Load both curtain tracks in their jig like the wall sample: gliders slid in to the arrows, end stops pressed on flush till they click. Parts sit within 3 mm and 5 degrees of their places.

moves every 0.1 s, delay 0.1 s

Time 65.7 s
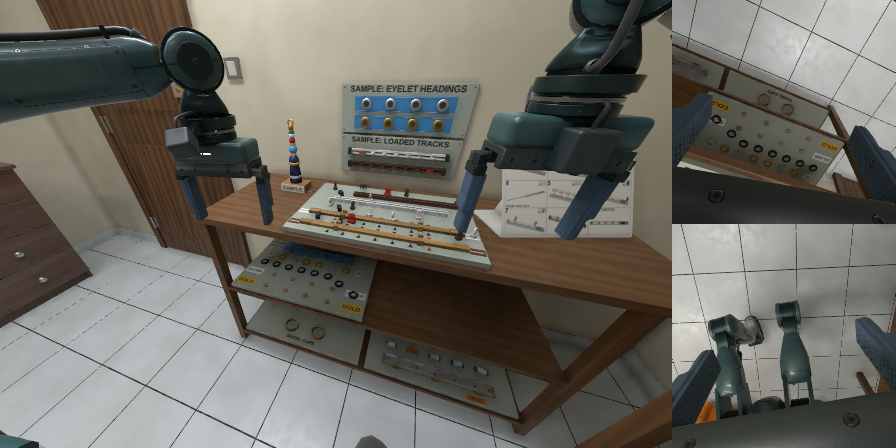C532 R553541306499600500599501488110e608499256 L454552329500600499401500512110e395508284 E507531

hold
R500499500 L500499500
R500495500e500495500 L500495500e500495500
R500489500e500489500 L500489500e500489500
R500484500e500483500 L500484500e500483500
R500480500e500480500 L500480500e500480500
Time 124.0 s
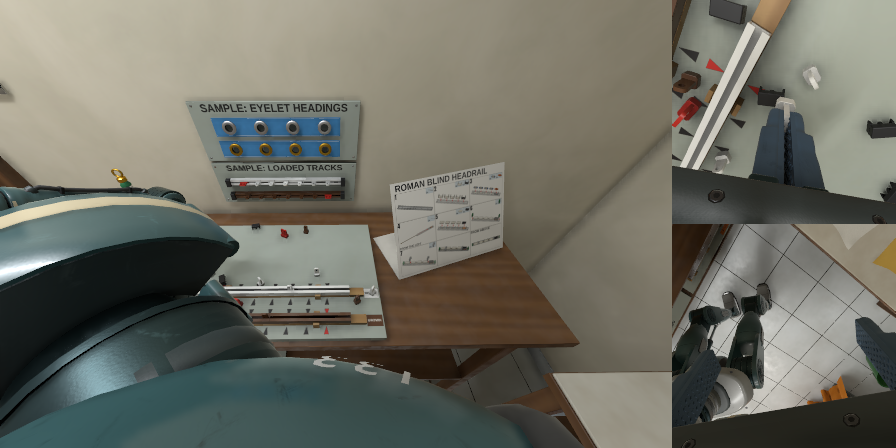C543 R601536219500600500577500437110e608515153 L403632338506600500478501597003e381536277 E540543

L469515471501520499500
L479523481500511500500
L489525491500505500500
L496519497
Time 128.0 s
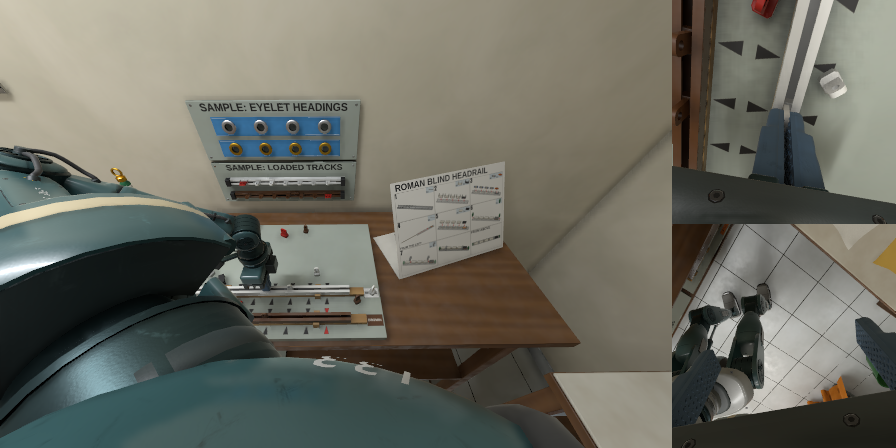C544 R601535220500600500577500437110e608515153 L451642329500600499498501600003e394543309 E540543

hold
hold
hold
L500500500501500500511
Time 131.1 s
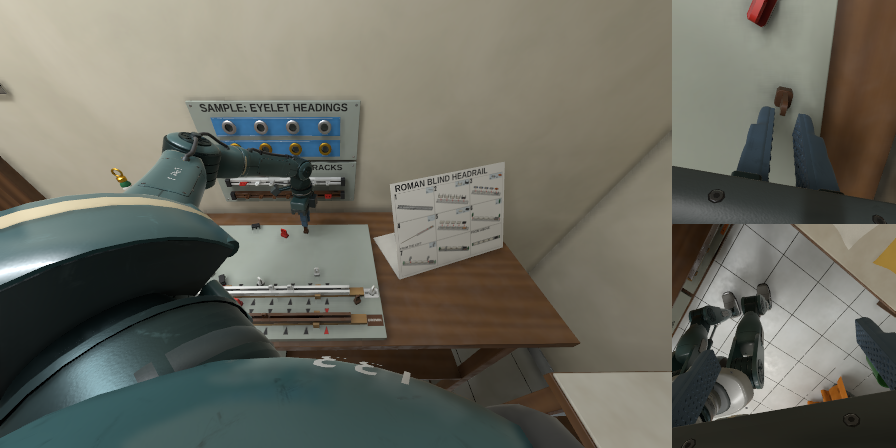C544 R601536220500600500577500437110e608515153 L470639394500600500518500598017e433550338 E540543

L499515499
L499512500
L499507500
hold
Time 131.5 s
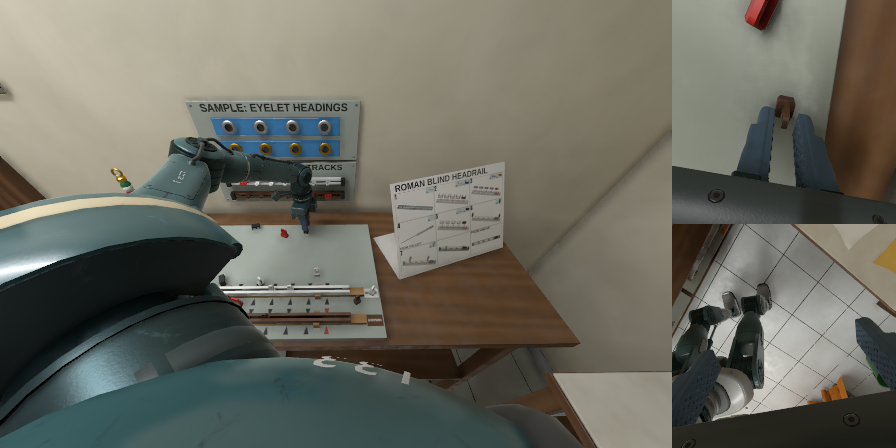C544 R601536220500600500577500437110e608515153 L469645393500600500517500599017e434553338 E540543

hold
L500500500500500500483
hold
hold
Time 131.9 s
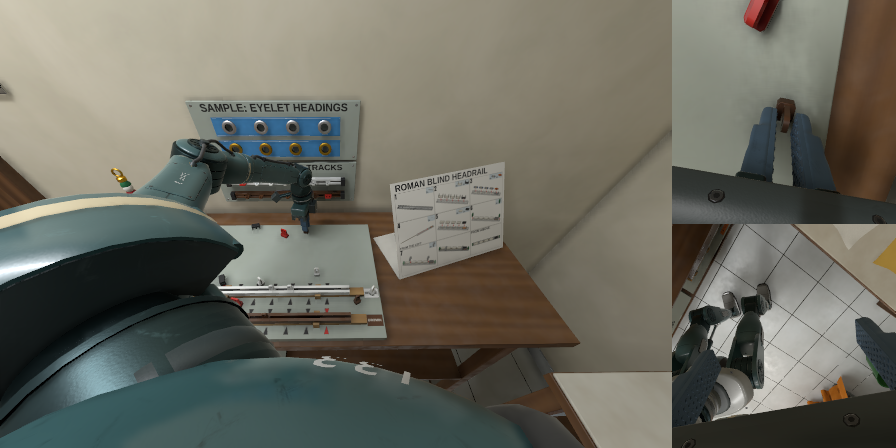C544 R601536220500600500577500437110e608515153 L470645393500600500517500599005e434553338 E540543

hold
hold
hold
L501489499
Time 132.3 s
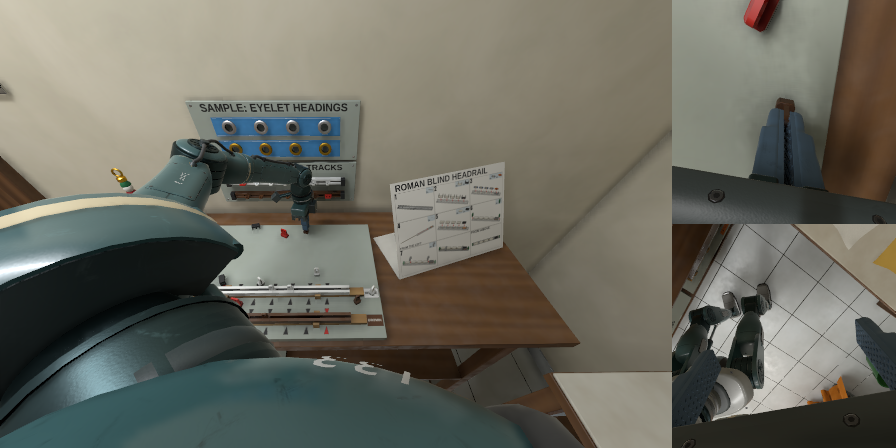C544 R601536220500600500577500437110e608515153 L469645393500600500517500599003e434553338 E540543

L502478497e491486499
L506469488e485479497
L512467476499499501500e482480495
L518477463499498501500
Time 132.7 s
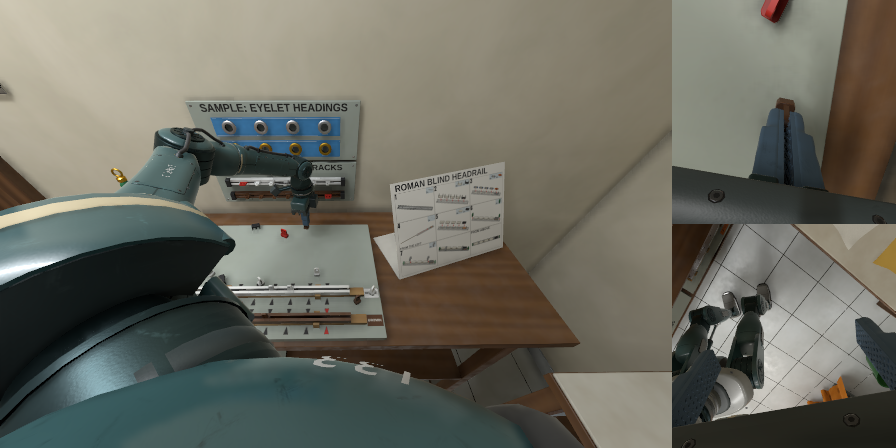C544 R601536220500600500577500437110e608515153 L472634388500600500517500599003e428545337 E540543

L522490455500497501500
L524498452500496501500
L525500452499496501500
L525501451499496502500
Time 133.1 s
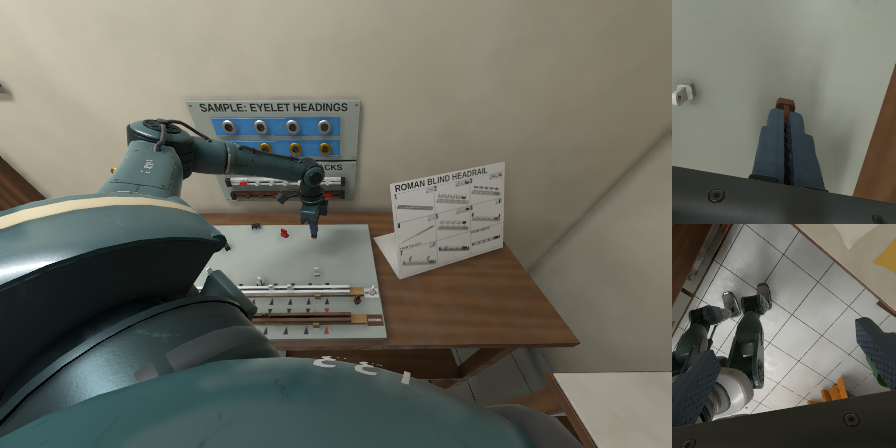C544 R601535220500600500577500437110e608515153 L482631369498600500511500599003e424544335 E540543

L524500451500496502500
L524500451500496501500e511498505
L524501452499496501500
L525500452499496502500
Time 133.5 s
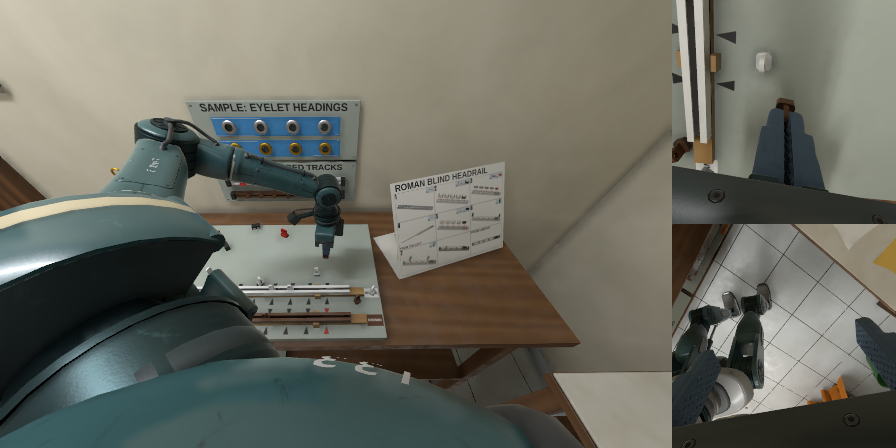C544 R601535220500600500577500437110e608515153 L493631348496600500506500600003e428543337 E540543

L525500451500496502500
L525500452500496501500
L524501452500496501500e533504508
L524502451e536503508
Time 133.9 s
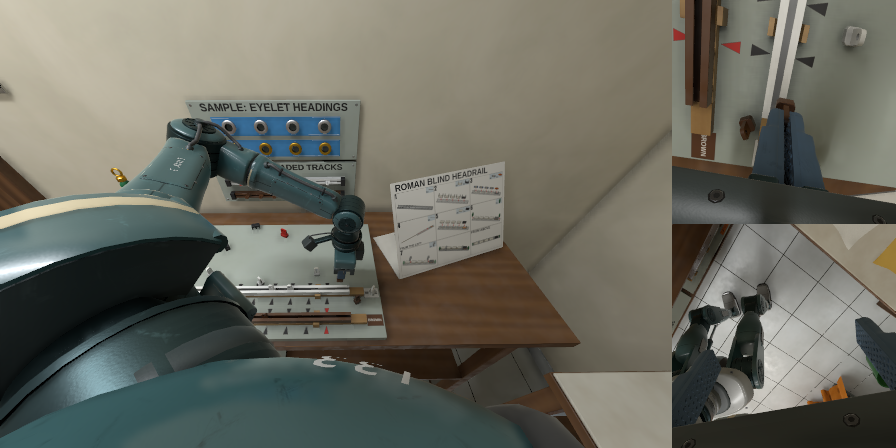C544 R601535220500600500577500437110e608515153 L503631328493600500500500600003e440545341 E540543

L523506453499498500500
L519516463499498500500
L513524475
L506525488500499500500
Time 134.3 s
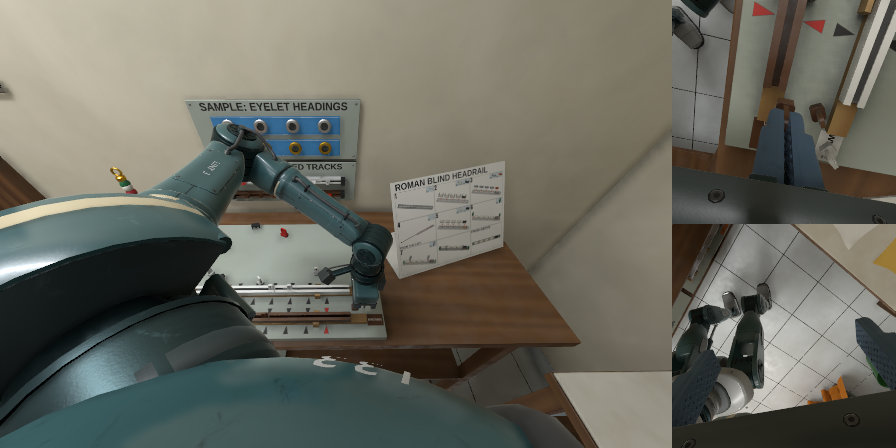C544 R601535220500600500577500437110e608515153 L511636312492600499498501600003e454550343 E540543

L502519497
L500510500
hold
hold
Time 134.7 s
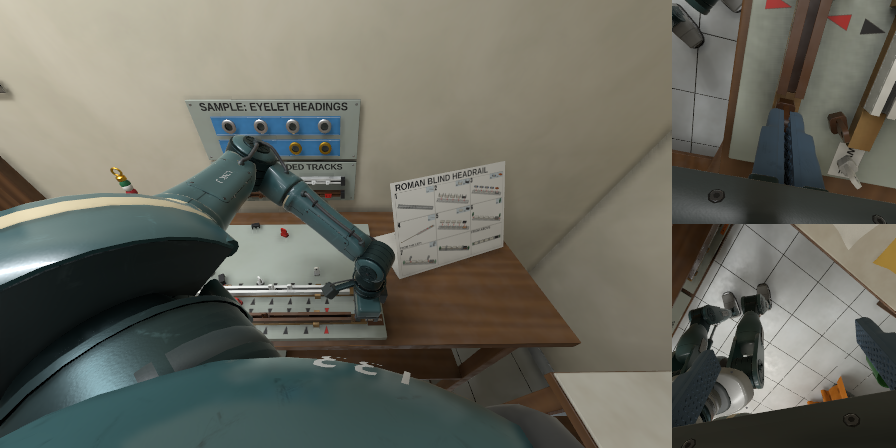C544 R601535220500600500577500437110e608515153 L512641311492600499497500600003e456553342 E540543

hold
L499501500
L497500500
R500500500 L494500500
L493500501
L493500501
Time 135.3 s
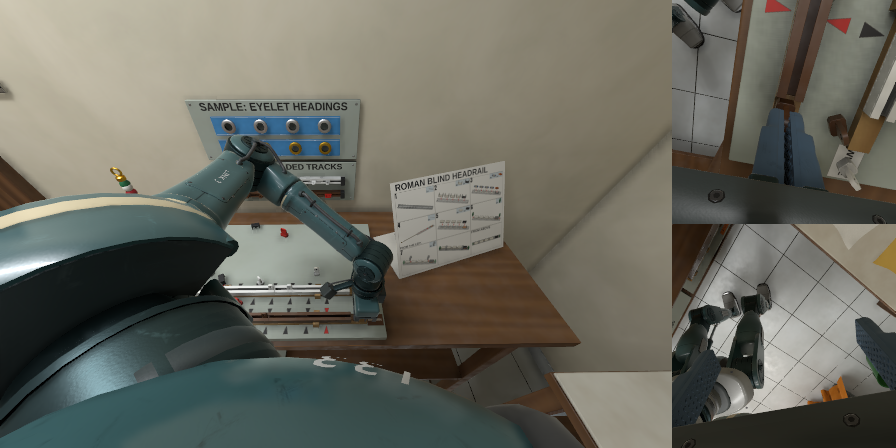C544 R601535219500600500577500437110e608515153 L510641311493600499497501600003e454553342 E540543

L494500500
L495500500
L497500500
hold
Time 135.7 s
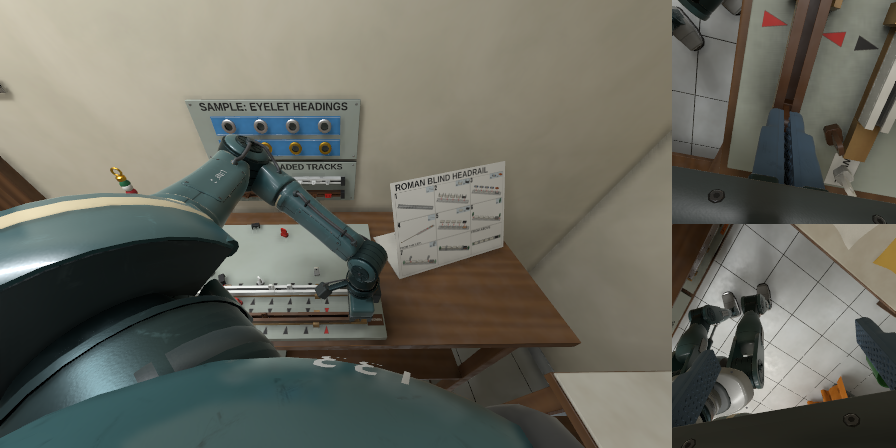C544 R601535219500600500577500437110e608515153 L508641311492600499497501600003e453552342 E540543

hold
L493500500500500499500
L484500500500500498500
L472500500501500497500
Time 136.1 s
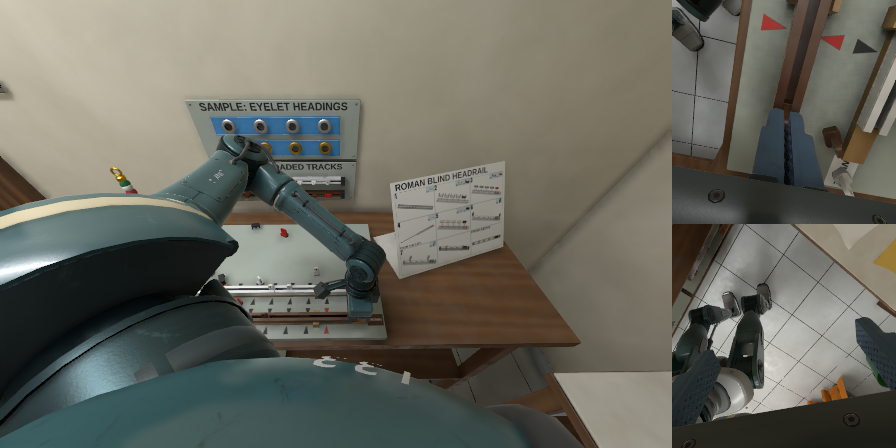C544 R601535219500600500577500437110e608515153 L506641311493600499497501600003e448552342 E540543

L463500500501500496500
L456500499500500496500e448492487
L453499499500500497500e444490482
L452500499e443494476
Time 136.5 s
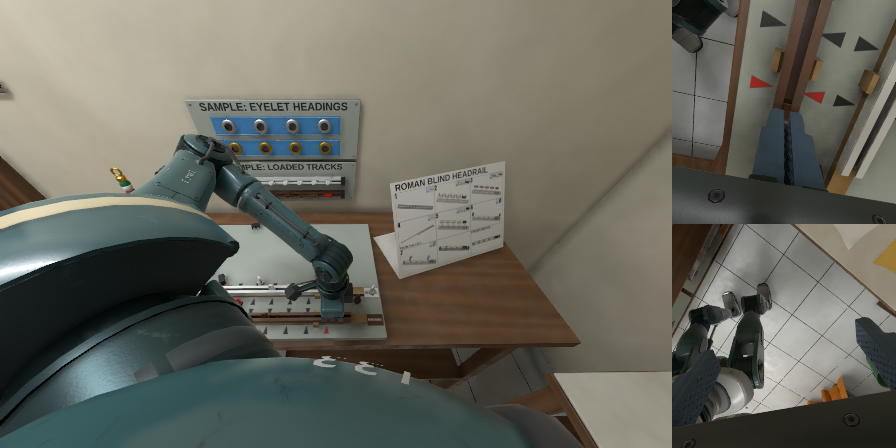C544 R601536219500600500577500437110e608515153 L490642310499600500497500600003e427550336 E540543

L453500499e446496471
L459499499
L467500499
L475501500
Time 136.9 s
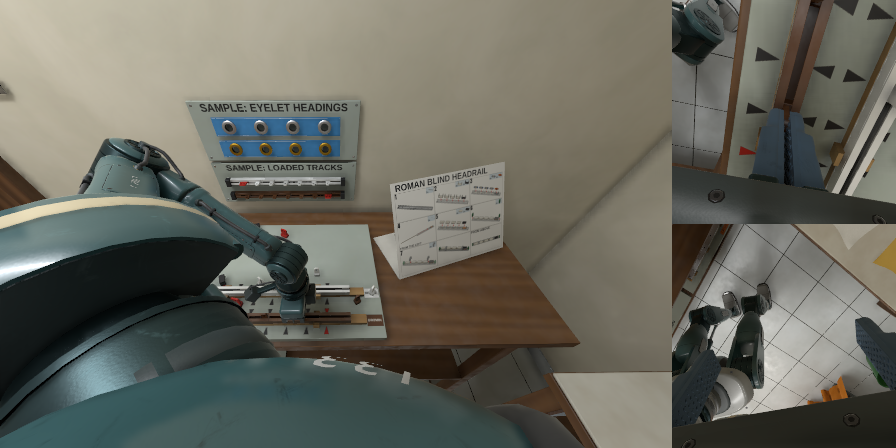C544 R601536219500600500577500437110e608515153 L472642310500600500497500600003e408547324 E540543

L483500500
L492500500
L498500500
hold
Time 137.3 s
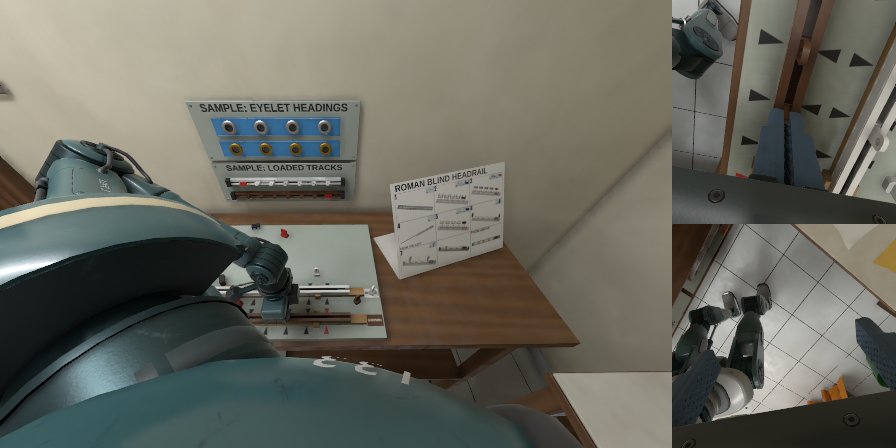C544 R601536219500600500577500437110e608515153 L466642309500600500497500600003e403546320 E540543

hold
L500500500500500500511
hold
hold
hold
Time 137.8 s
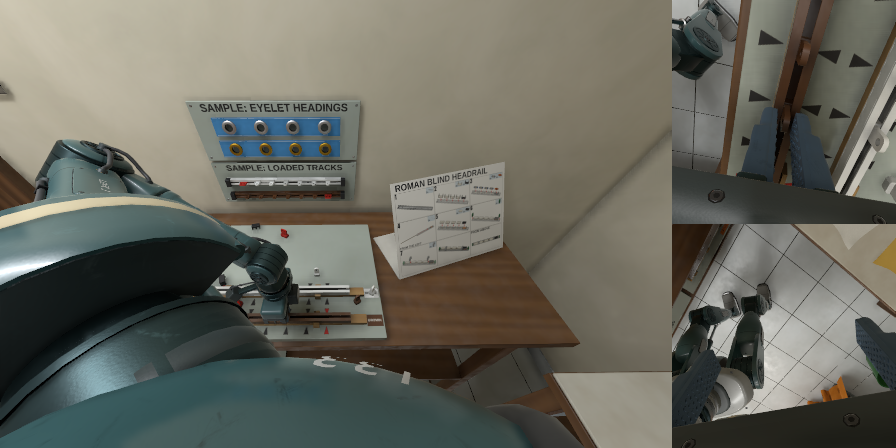C544 R601536219500600500577500437110e608515153 L466642309500600500497500600014e404546321 E540543

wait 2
L502490501500501500500
L507481503500503500503
L521482508500512500500
L535489512500523500500
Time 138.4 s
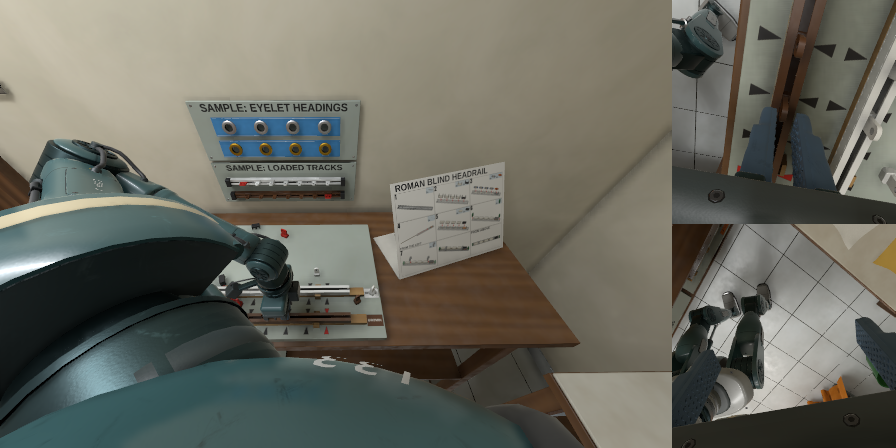C544 R601536220500600500577500437110e608515153 L468637310500600500501500600017e404546321 E540543

L537495513500530501500
L531499511500533501500
L526500509500534500500
L525500509500534500500
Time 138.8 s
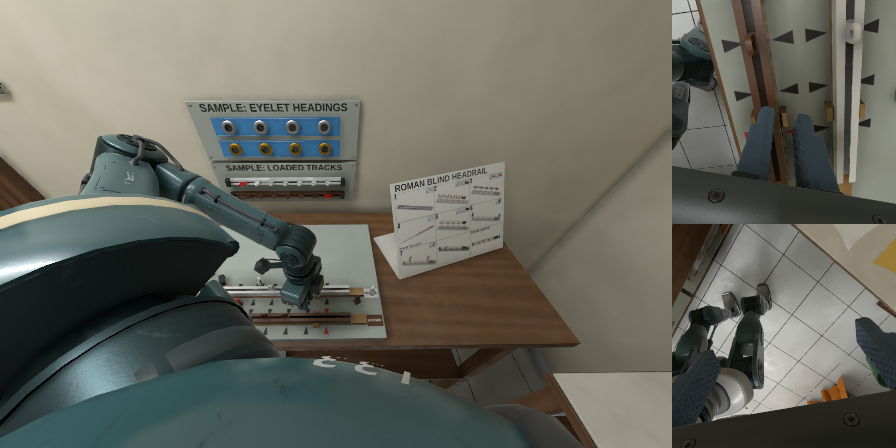C544 R601536219500600500577500437110e608515153 L482635316499600500544501590017e417547331 E540543

L525500509500534500500
L524500508499534500500
L524500508499534500500
L525500509500534500500
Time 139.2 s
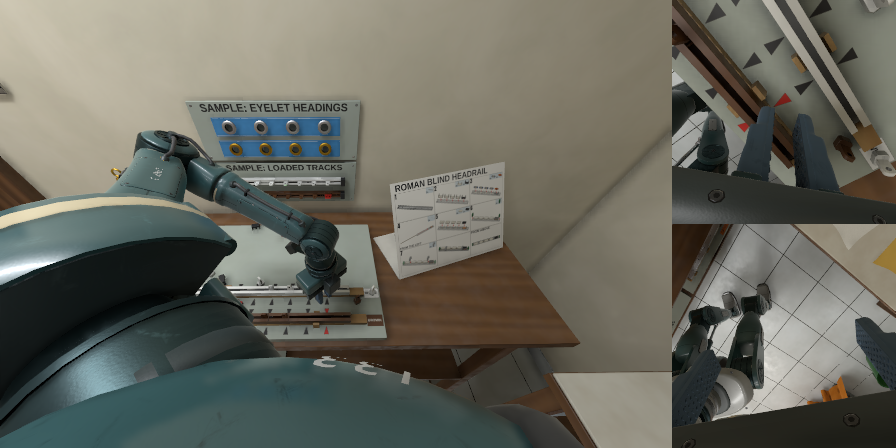C544 R601536219500600500577500437110e608515153 L492635319499600499582501557017e428548337 E540543

L525500509500535500500
L524500508499535500500
L524500508499534500500
L525499509500534500500
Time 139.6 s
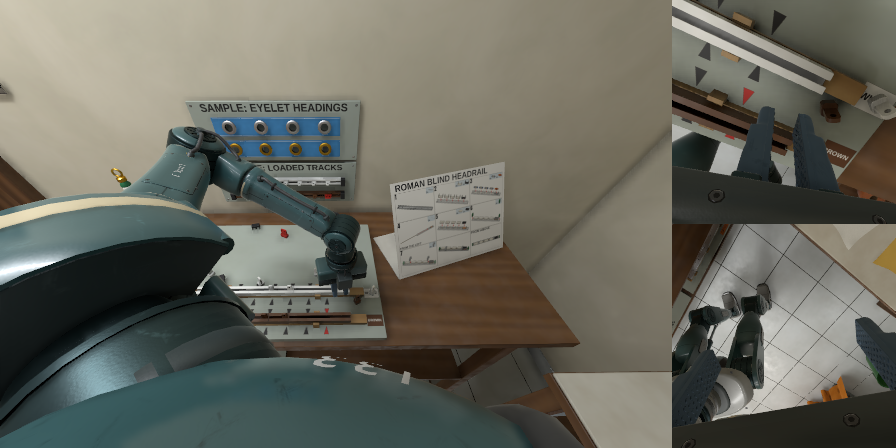C544 R601536219500600500577500437110e608515153 L503635323499600499599501510017e439548340 E540543

L525499509500534500500e527494506
L526500509499534500500
L531503511499532500500
L533506512500528500500
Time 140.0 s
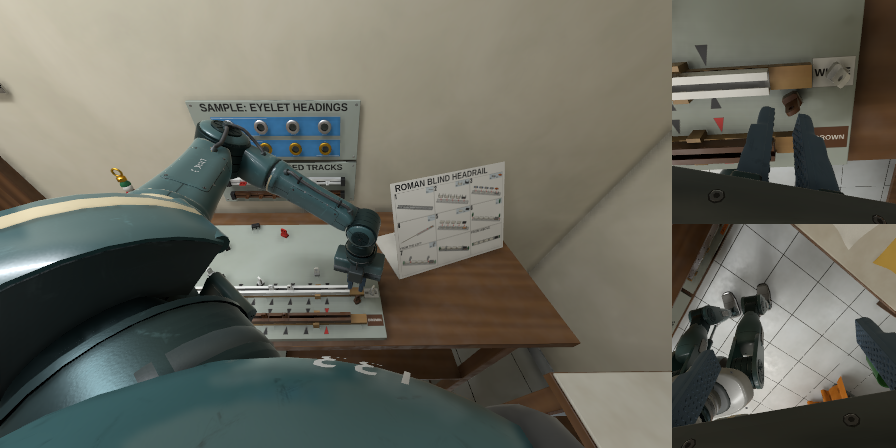C544 R601535219500600500577500437110e608515153 L514635327498600499592501462017e451546343 E540543

L526510509500518499500
L516512505500509499500
L507508502
hold
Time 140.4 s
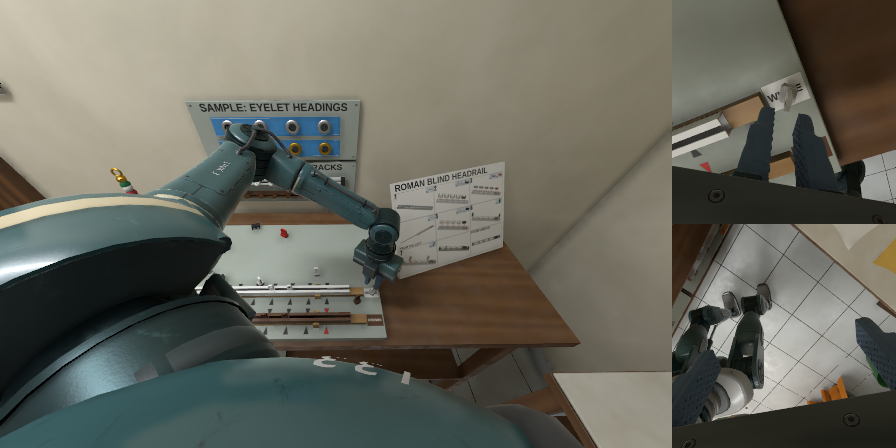C544 R601535219500600500577500437110e608515153 L523639331498600499581501441017e459549343 E540543

hold
hold
L499507500
L499513500500499500500
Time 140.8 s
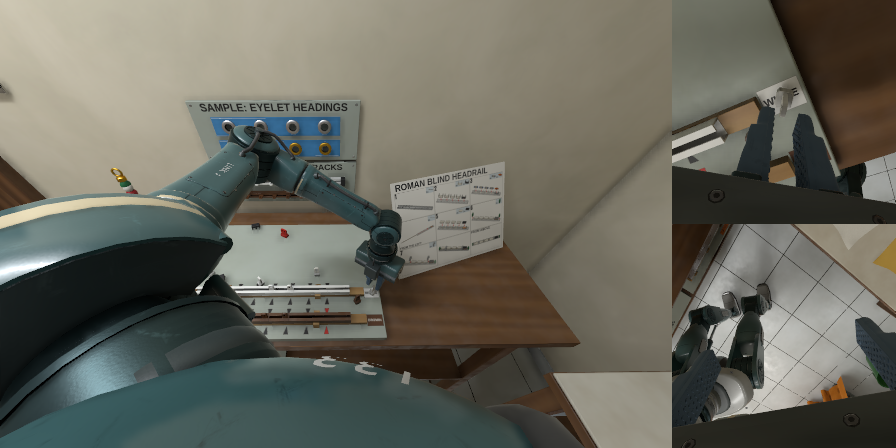C544 R601535219500600500577500437110e608515153 L523640331499600499581500442017e459549343 E540543

L499514500
L500511501
L500506500
L500502500
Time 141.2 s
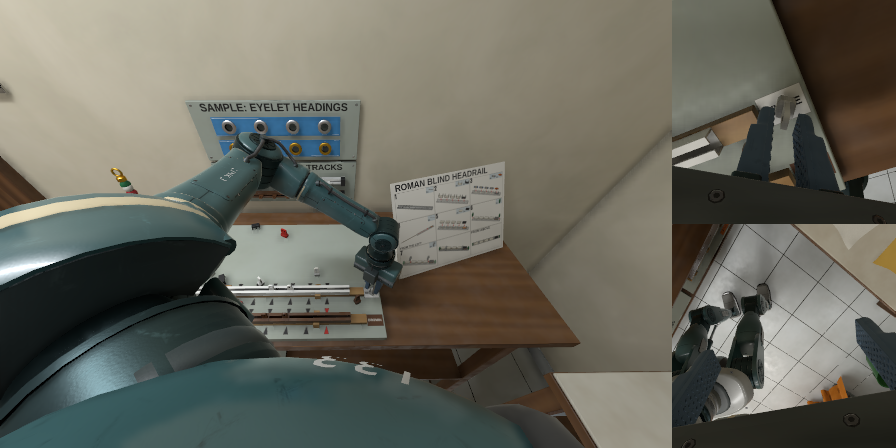C544 R601535219500600500577500437110e608515153 L523645331499600499582501442017e460552342 E540543

hold
L500500500500500500483
hold
hold
hold
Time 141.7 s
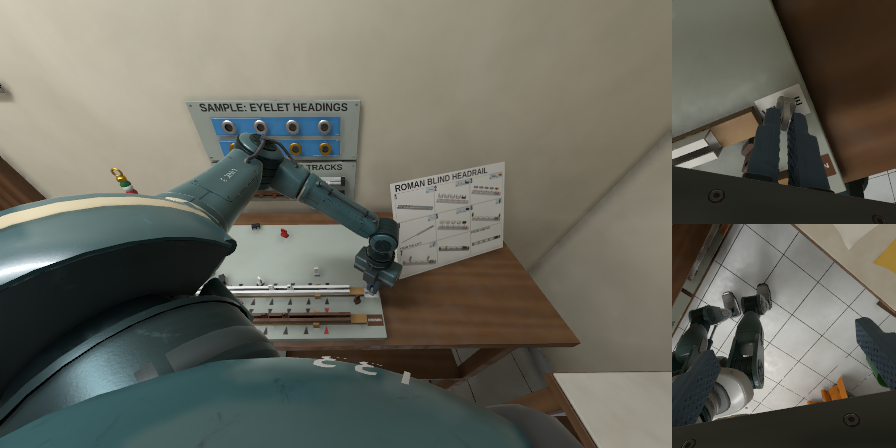C544 R601535219500600500577500437110e608515153 L523645331499600499582501442004e460552342 E540543

hold
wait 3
L500490500500497500500
L499481500500493500500
L499480500500483500500
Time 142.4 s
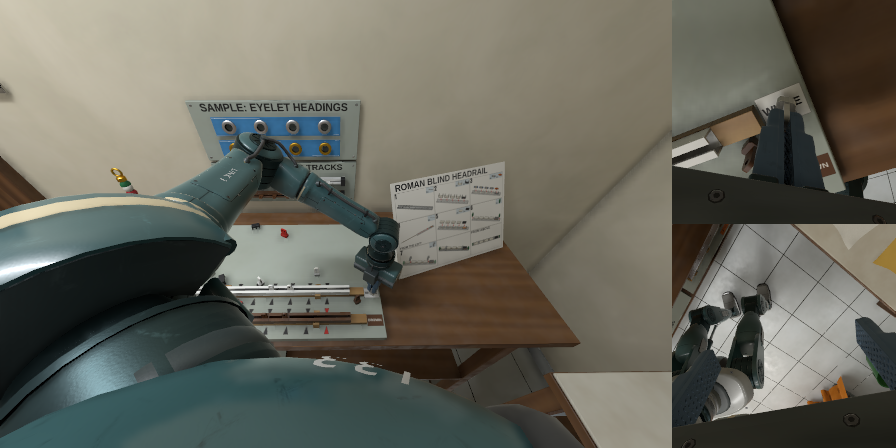C544 R601535219500600500577500437110e608515153 L523642331499600499583500445003e459550343 E540543

L498485500500472501500e496491501
L498488500501466501500
L498490500501466501500
L497492500500466501500
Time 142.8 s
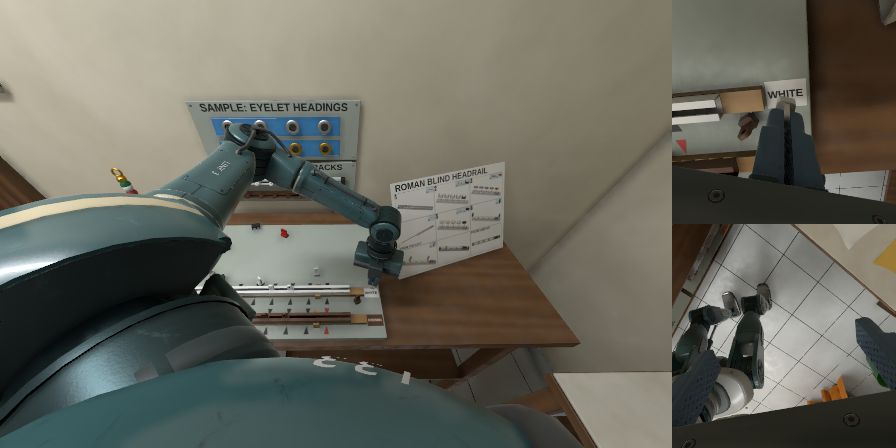C544 R601535219500600500577500437110e608515153 L523636331498600499597502476003e457548343 E540543

L496492500500466502500
L495493500501465502500
L495494500501465502500e497498500
L493495500501466501500e494497500
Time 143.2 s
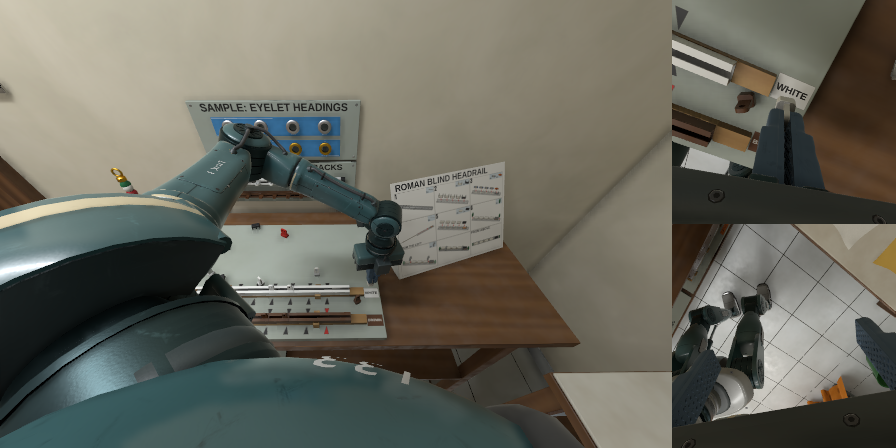C544 R601536219500600500577500437110e608515153 L521633331496600499595504532003e455547343 E540543

L492496501502466501500e493497500
L492498500502466502500
L492499500502465502500
L491501500502465501500
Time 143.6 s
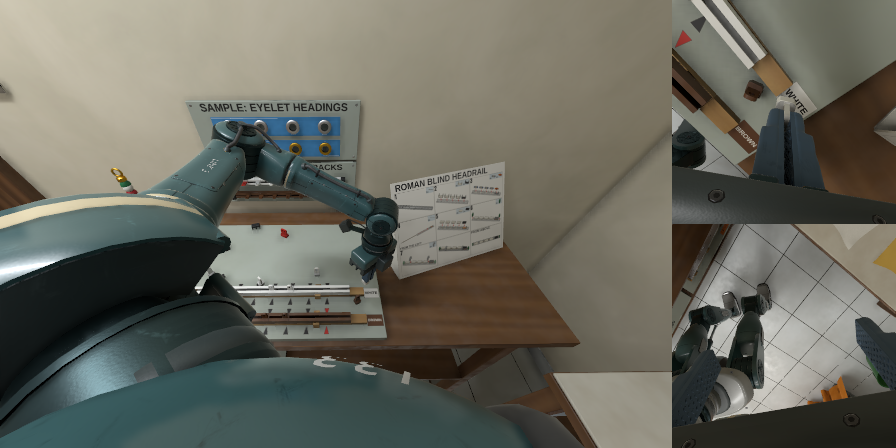C544 R601536219500600500577500437110e608515153 L518631331495600499572505569003e453547343 E540543

L491502501502466501500
L491503500502466501500
L491506500502466501500e495502499
L492514500502472501500e498505499
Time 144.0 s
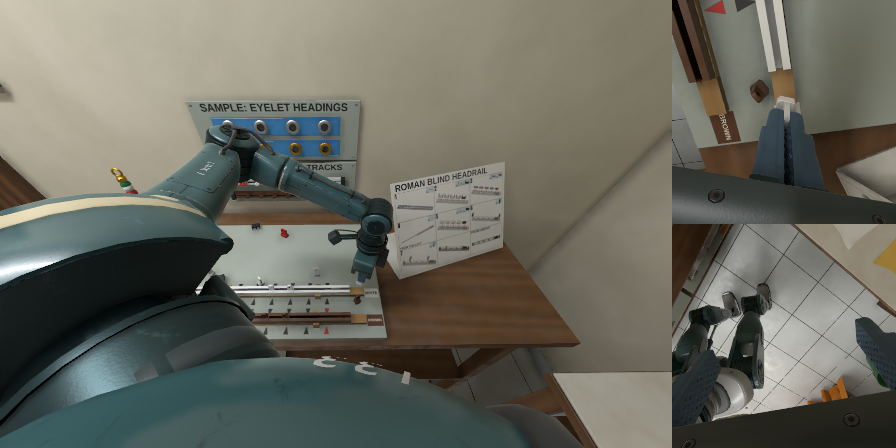C544 R601536219500600500577500437110e608515153 L514632331493600499523503597003e449548342 E540543

L494522501501479500500e500509499
L497524500500489500500
L500519500
L500511500
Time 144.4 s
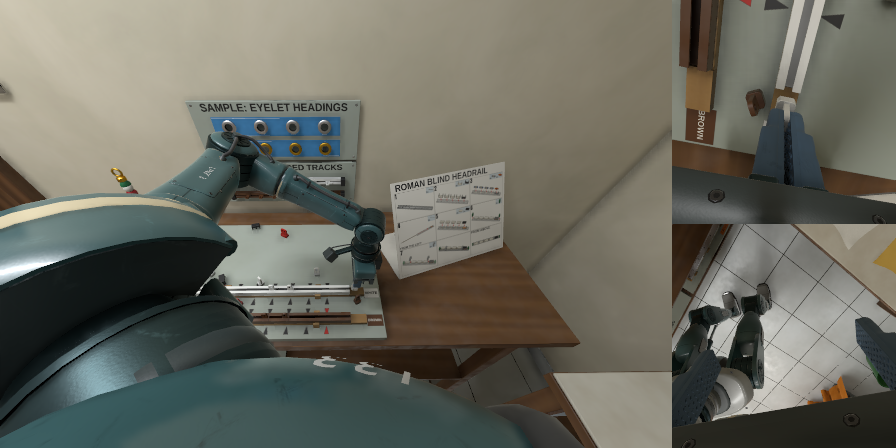C544 R601535219500600500577500437110e608515153 L512640331492600498498501600003e450552342 E540543

hold
hold
L500502500500500500500
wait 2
L499502500
L497501500
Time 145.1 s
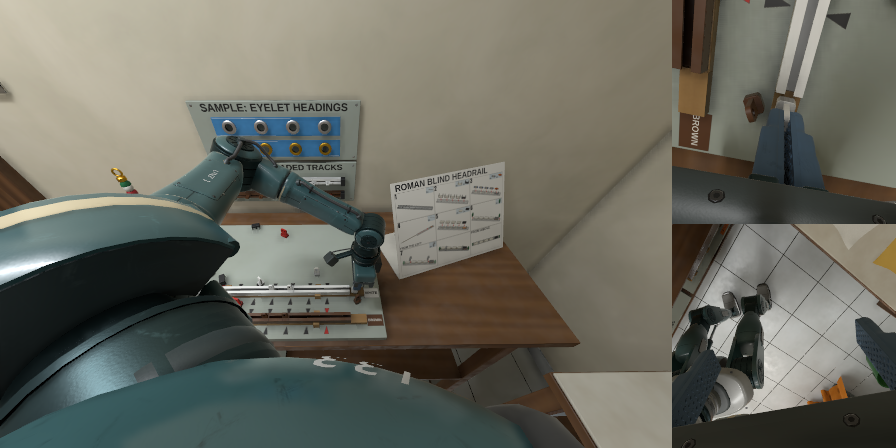C543 R601535219500600500577500437110e608515153 L512642331492600499497501600003e450553342 E540543

L495500500
L493500499500500500500
L494500499
L494500500
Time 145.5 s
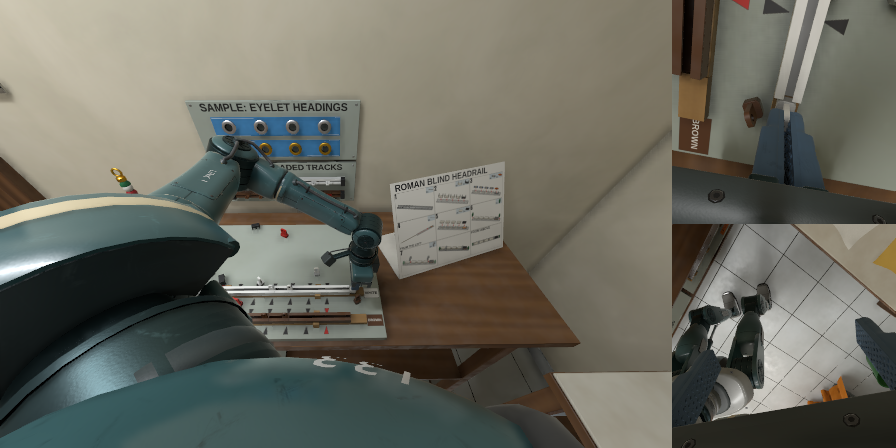C544 R601535219500600500577500437110e608515153 L510642331493600499497501600003e448552342 E540543

L495500500
L497500500
hold
L499500500
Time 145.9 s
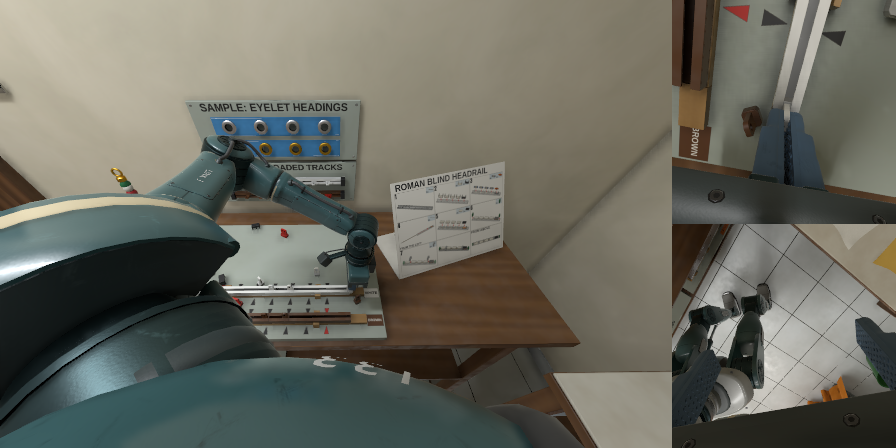C544 R601535219500600500577500437110e608515153 L508642331493600499497501600003e446552341 E540543

hold
hold
L495500500
L487500500500500499500
L476500500500500497500
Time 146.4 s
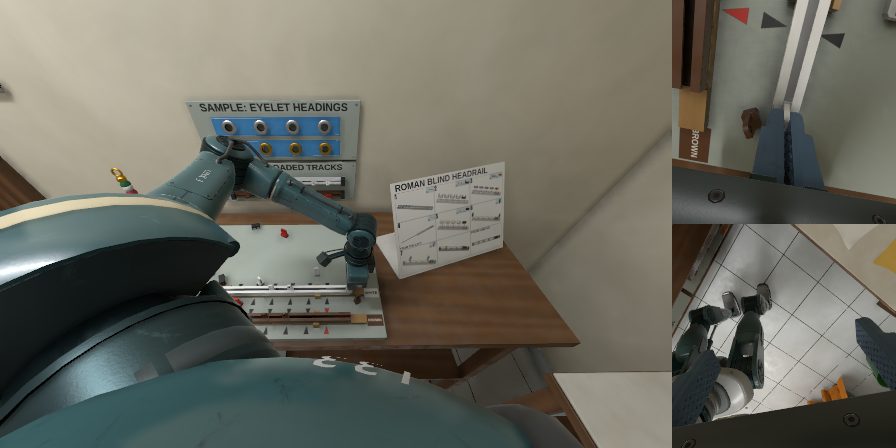C544 R601535219500600500577500437110e608515153 L507642331493600499498501600003e443552341 E540543

L467500500500500496500
L461500500500500496500
L458500499500500497500
L461500499
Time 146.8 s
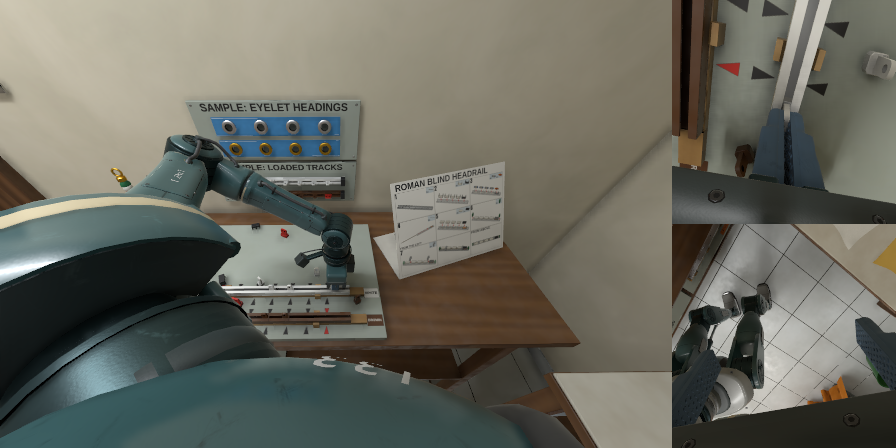C544 R601535219500600500577500437110e608515153 L492642331498600499498501600003e425550335 E540543

L468500499
L477500500
L484500500
L492500500
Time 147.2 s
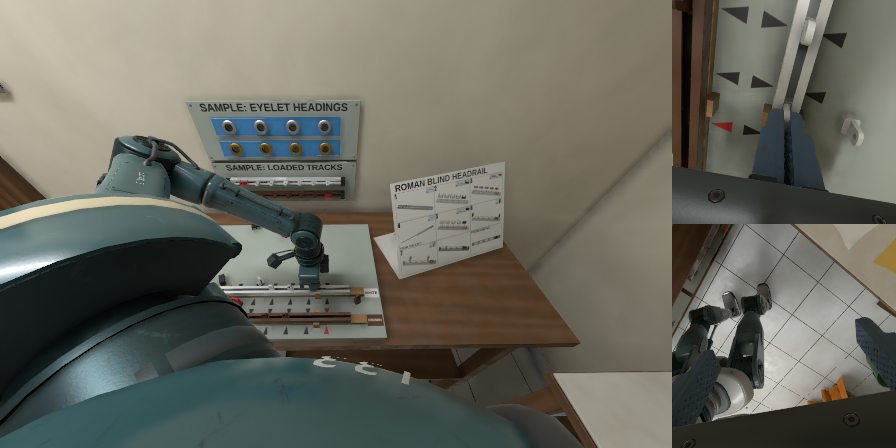C544 R601535219500600500577500437110e608515153 L480642330499600499498501600003e415548330 E540543

hold
L500500500
hold
L500500500501500500511
hold
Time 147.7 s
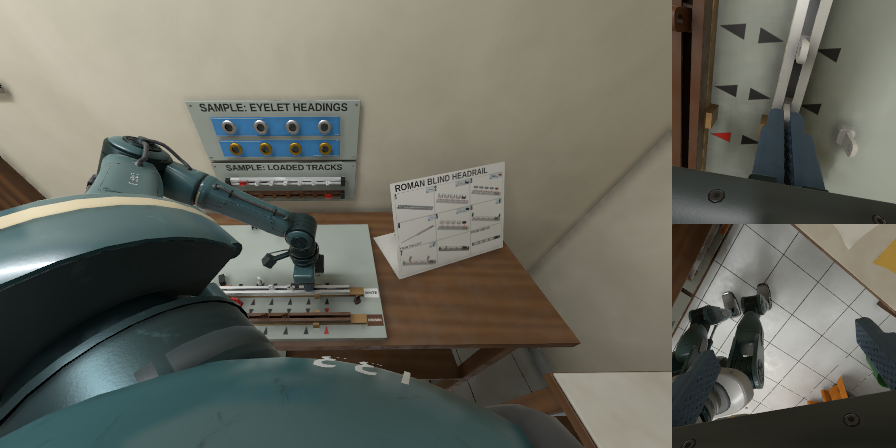C544 R601535219500600500577500437110e608515153 L479642330499600499497501600003e415548329 E540543

L500500500500500500500
hold
hold
hold
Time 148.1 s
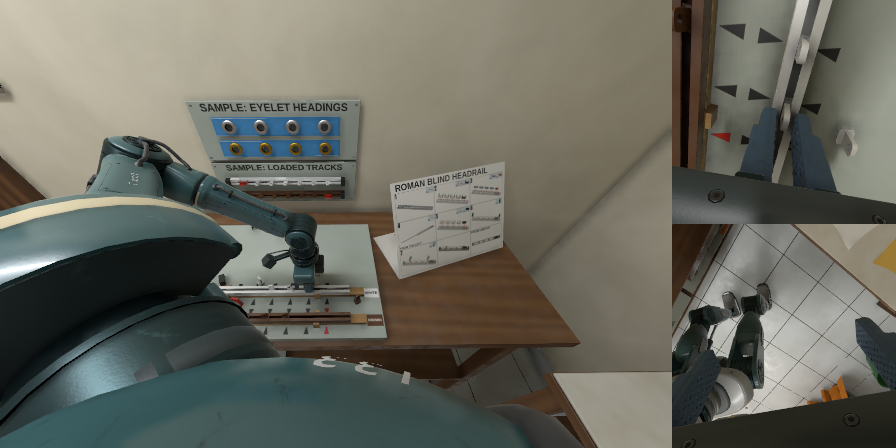C544 R601535219500600500577500437110e608515153 L479642330499600499498501600014e415548329 E540543

L500493500
L501486502500500500503
L504483514500499500500
L507485527500497500500
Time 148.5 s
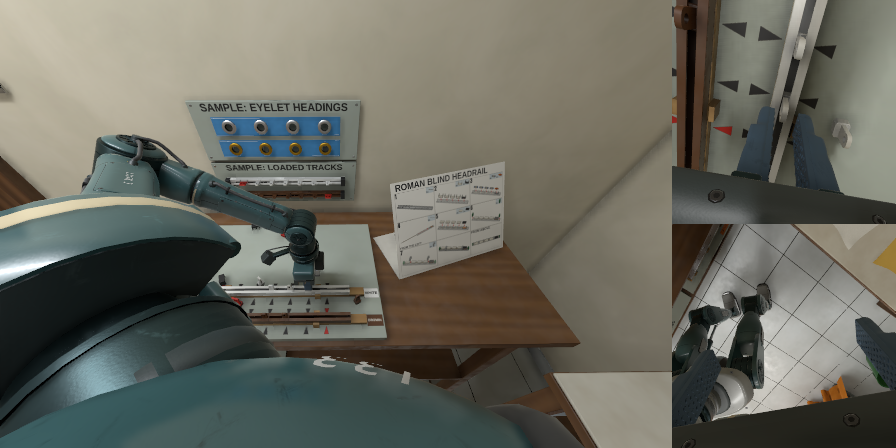C543 R601535219500600500577500437110e608515153 L479637332499600499497501600017e413547329 E540543

L509492533500496500500e510495507
L509498532500497499500
L507502524500498500500
L504503515
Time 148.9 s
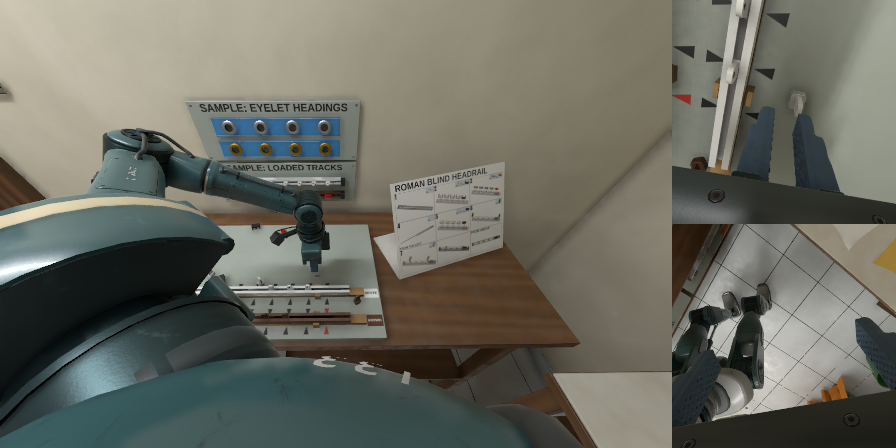C544 R601536219500600500577500437110e608515153 L483635345499600499492501600017e417546332 E540543

L502502507
hold
hold
L500507500
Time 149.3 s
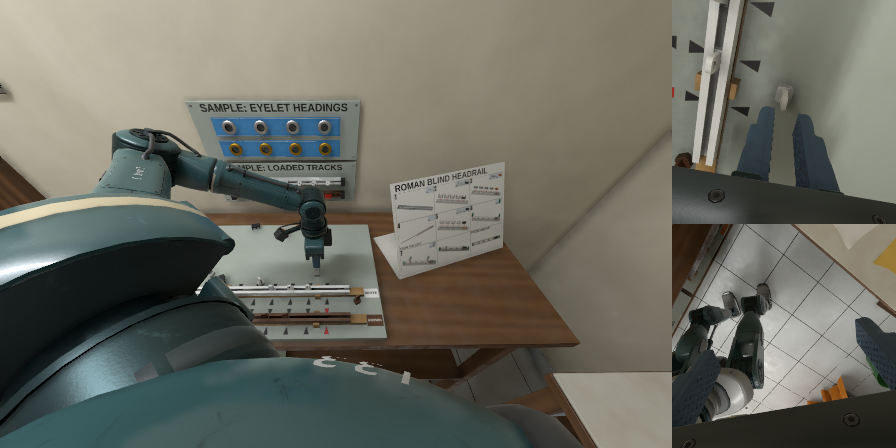C544 R601536219500600500577500437110e608515153 L483636347499600499492501600017e419546332 E540543

L500514500
L500517499
L500517499
L499514500
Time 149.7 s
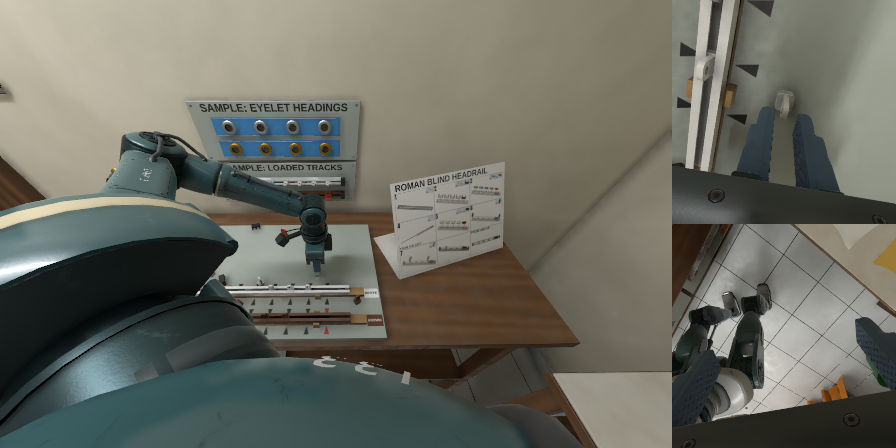C544 R601536219500600500577500437110e608515153 L483642347499600499492501600017e421548333 E540543

L500510500
L500505500
hold
L500500500
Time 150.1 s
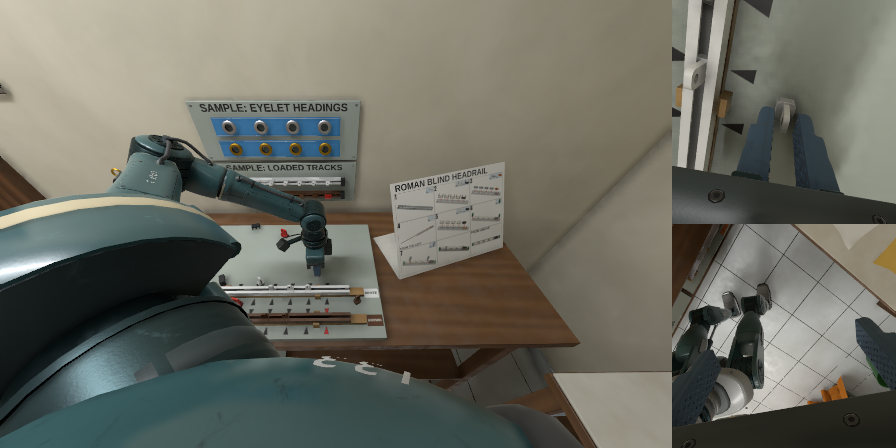C544 R601536219500600500577500437110e608515153 L483645347499600499492501600017e422549334 E540543

L500500500500500500483
hold
hold
hold
hold
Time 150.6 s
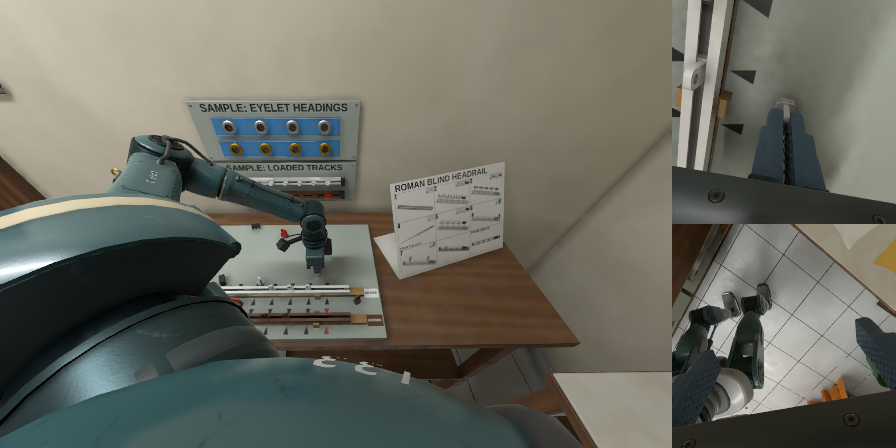C544 R601536219500600500577500437110e608515153 L483645347499600499492501600003e422549334 E540543

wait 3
L500490500
L502479499
L512470494500501500500
L523468487500502501500
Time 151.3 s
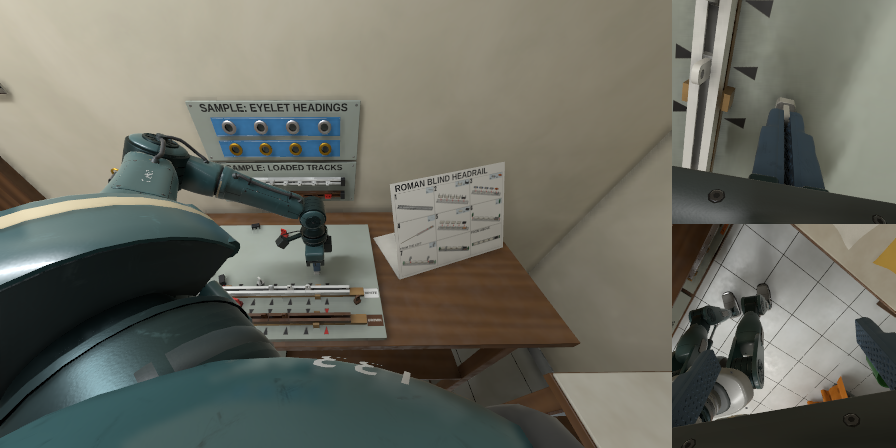C544 R601536219500600500577500437110e608515153 L483641347499600499492501600003e420548333 E540543

L535476480499502502500e526495513
L543489476499502503500e541498518
L546499475500502504500e550503518
L544506475500502503500e551506514
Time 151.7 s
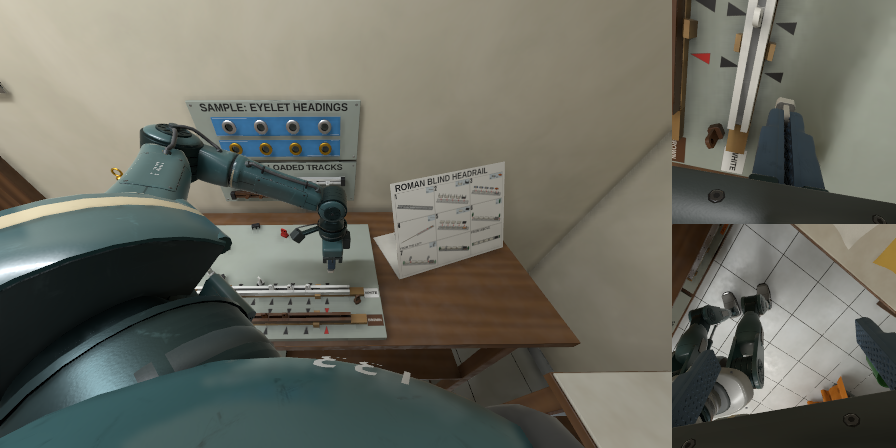C544 R601535219500600500577500437110e608515153 L499631338496600499495501600003e435546340 E540543

L533516481
L520525488499501501500
L509525495
L503519499
